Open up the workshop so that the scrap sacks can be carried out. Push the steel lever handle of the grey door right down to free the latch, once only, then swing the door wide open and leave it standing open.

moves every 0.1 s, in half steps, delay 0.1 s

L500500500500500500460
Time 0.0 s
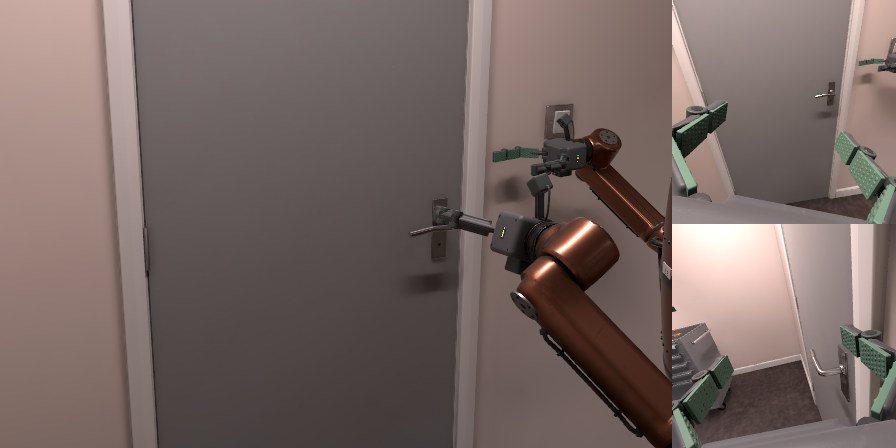C515 R605600744409507458458496591138e710653726 L558593579465510593590532530138e631648483

L500500504498500496460
L499502512493502489460
L498504526486502481460
L495506539482502471460
L494508549479498466460
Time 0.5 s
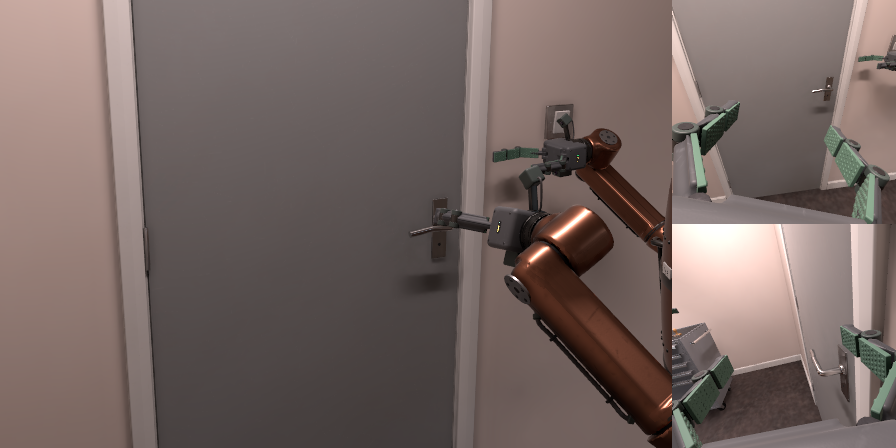C515 R604600744409507458458496591138e710653726 L558594582467518593593526528111e627644481

L494510555479496464460
L495512559479494464460
L495512563479492462460
L493512567479488462465
L494512569479484464500
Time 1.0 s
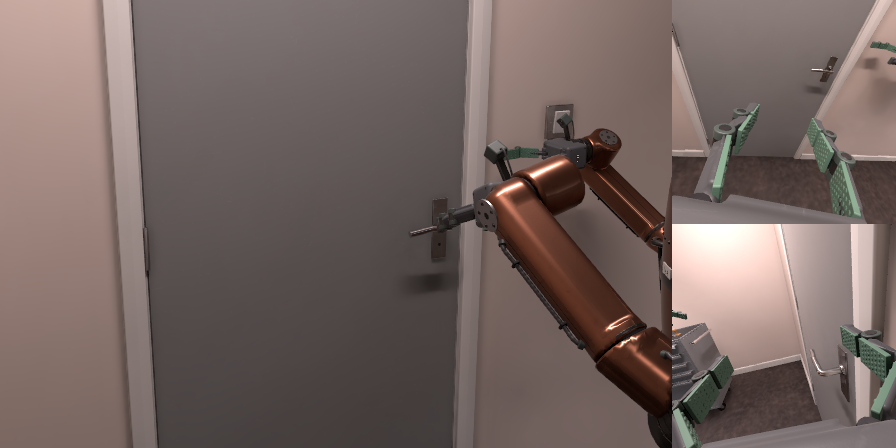C515 R604600744409507458458496591138e710653726 L556596596473543586596501529066e609623478

L496514575481480465500e412434557
L498514578483478465500
L499516584485476465500
L495516587485474467500
L497518591485472469500
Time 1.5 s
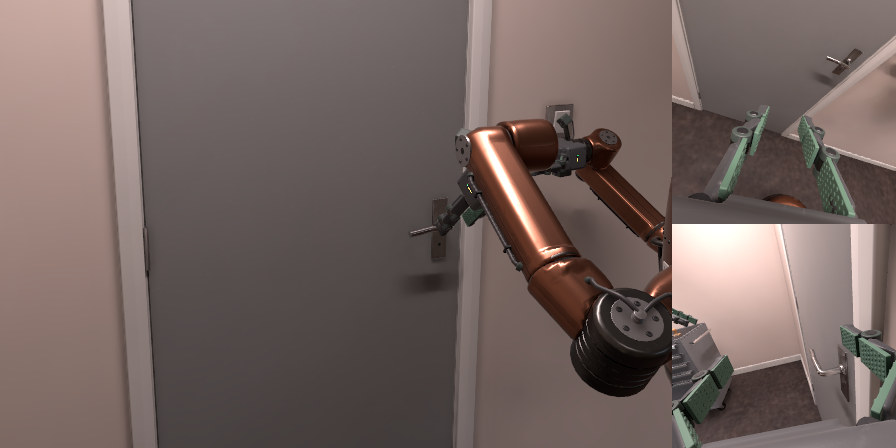C515 R604600744409507458458496591138e710653726 L555600615475563574586480546045e588607492

L497518593488470471500
L500520594490468473500
L500520596492464475500
L502520600492462477500
L502520604494462478500
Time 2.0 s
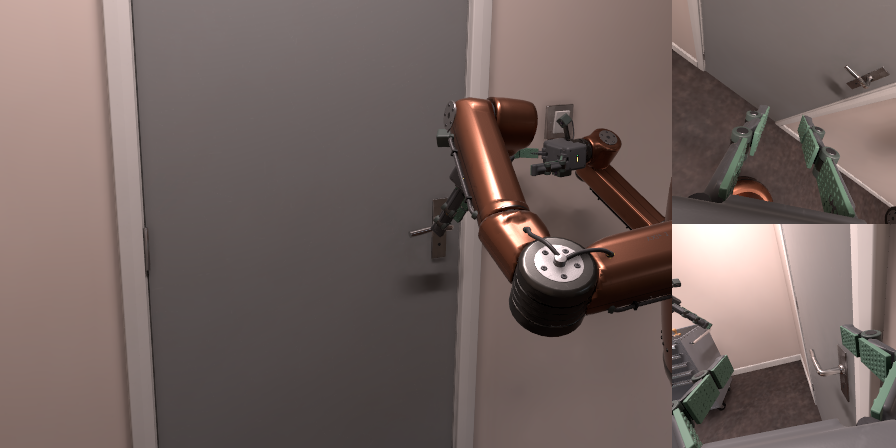C515 R604600744409507458458496591138e710653726 L555605638474576560565467569045e573598519

L503522606498462478500
L503524606502460480500
L503526608505460482500e498502621
L505526610507460485500
L507526612511458485500
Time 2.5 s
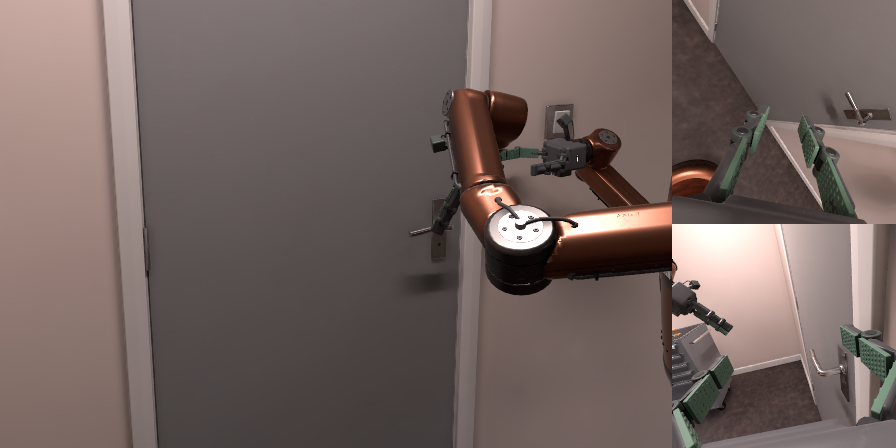C515 R604600744409507458458496591138e710653726 L556611663470581550533460585045e569594549

L507526612513458487500
L509526612517460489500
L509528612521462490500
L509528612525462492500
L511528609528464494500
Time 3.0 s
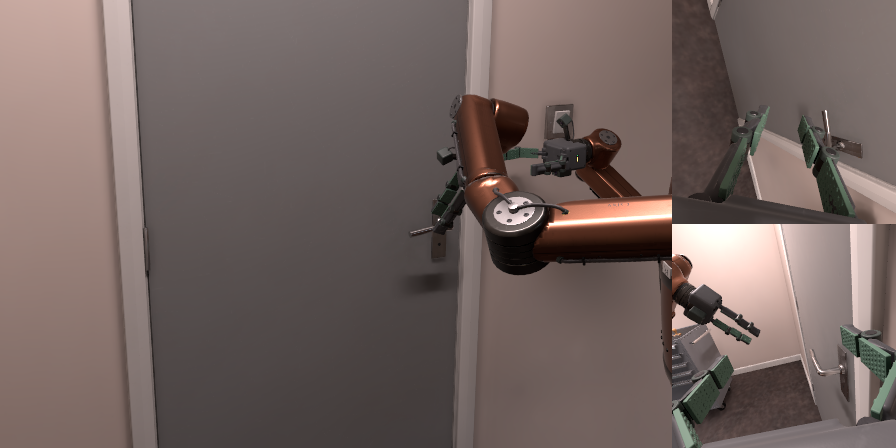C515 R604600744409507458458496591138e710653726 L558618690463579548499448585045e573595575

L513528607530466498500
L513528605532468499500
L512526599534470499500e539520565
L513524591532474501500e532502554
L512518573528480504500e521484538
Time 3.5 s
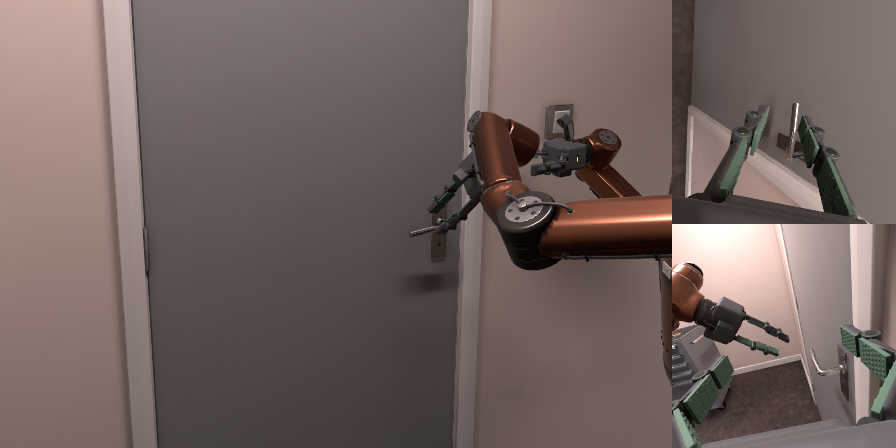C515 R604600744409507458458496591138e710653726 L561625716451569553476430568045e583600594

L508512555522486504500e514476527
L503508532516492503500e507484515
L501504514
hold
hold
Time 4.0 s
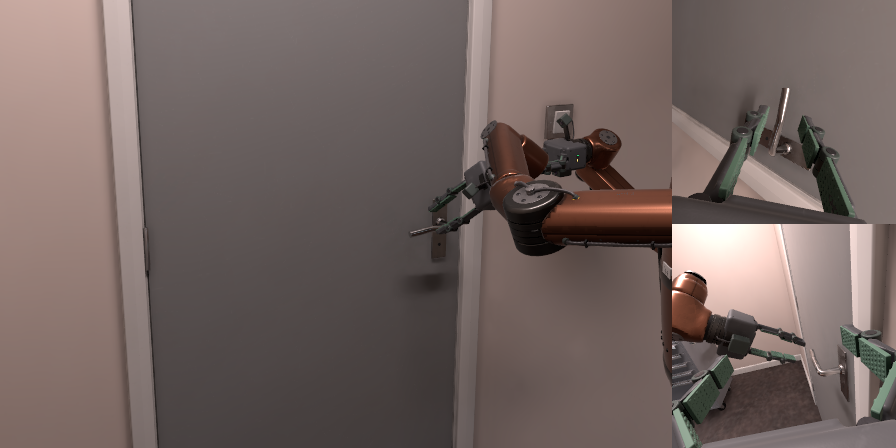C515 R604600744409507458458496591138e710653726 L563627726444560557472421555045e587596601

hold
hold
L489514511e505492510
L478526524e509484517
L471536532e518488527
L469538535
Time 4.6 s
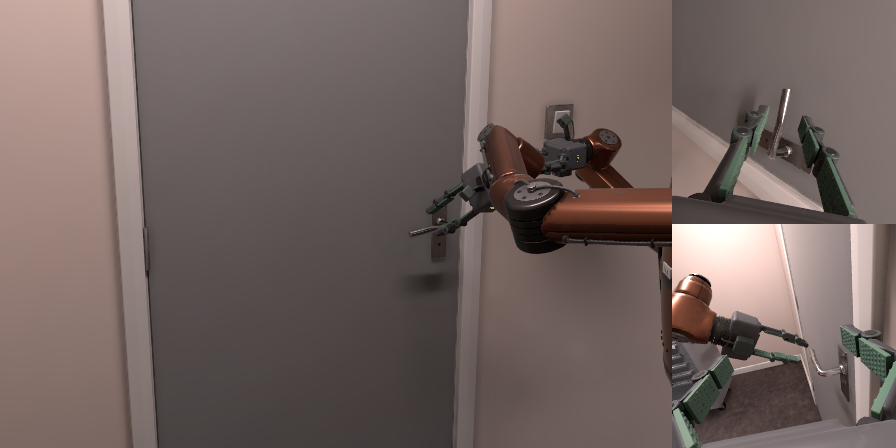C515 R604600744409507458458496591138e710653726 L561629728445560558472421555045e588595603

L471538532
L470534530e527498532
L474528526e524494528
L480518520e518488523
L489510509
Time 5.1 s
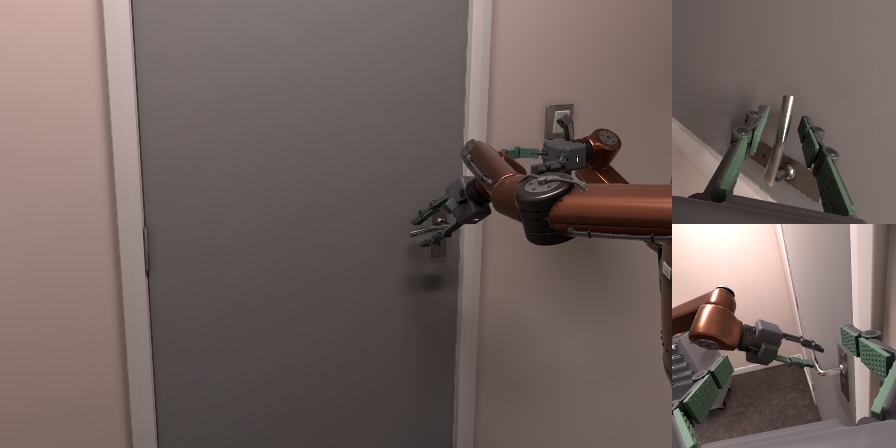C515 R604600744409507458458496591138e710653726 L554638736445560557472422555045e594594610

L496502502
hold
hold
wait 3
L500498496
hold
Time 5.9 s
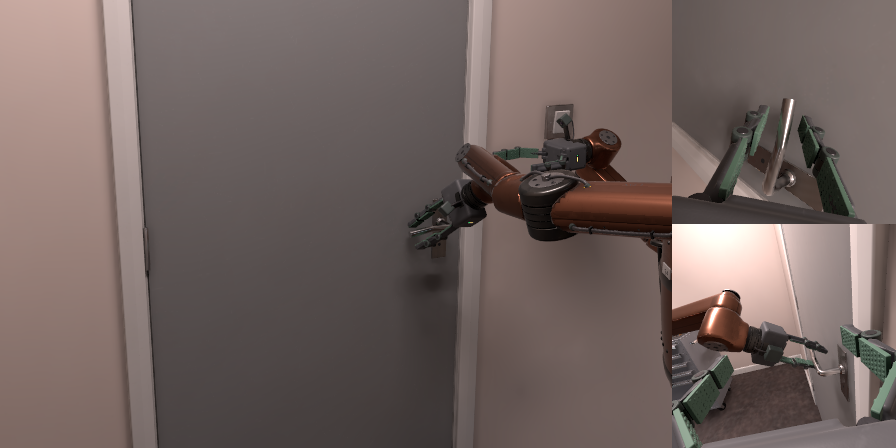C515 R604600744409507458458496591138e710653726 L552640737445560558472421555045e595593612

hold
hold
L502500500500500500460
L502500500500500500460
L502498500500500500460
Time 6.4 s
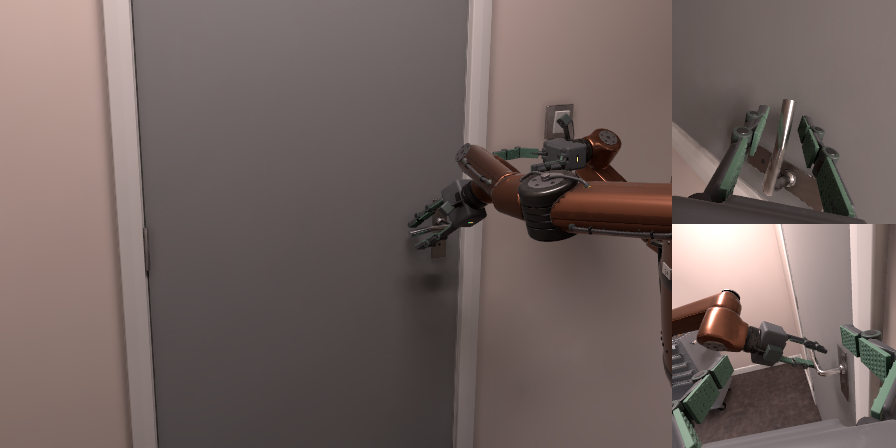C515 R604600744409507458458496591138e710653726 L552640737445560558472421555043e595593611

L500498498500500500460
hold
hold
hold
L500500500
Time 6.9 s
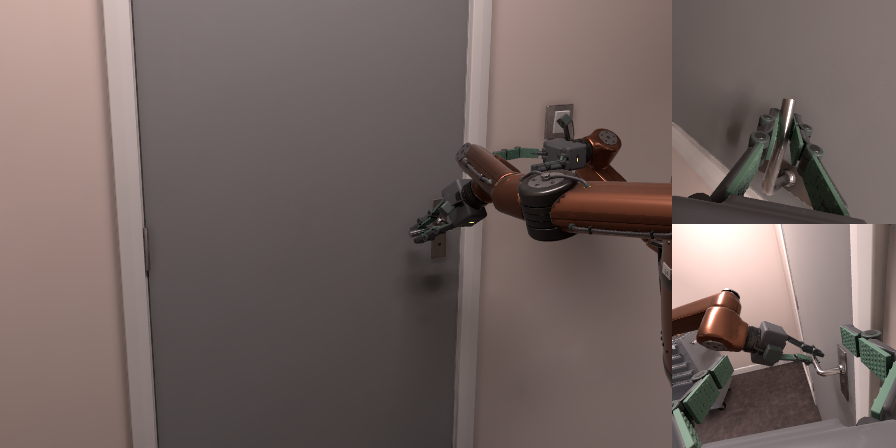C515 R604600744409507458458496591138e710653726 L552639737445560558472422555016e595593611

hold
hold
L500500500502502500500
L500508500505504492500
L502516500511504483500
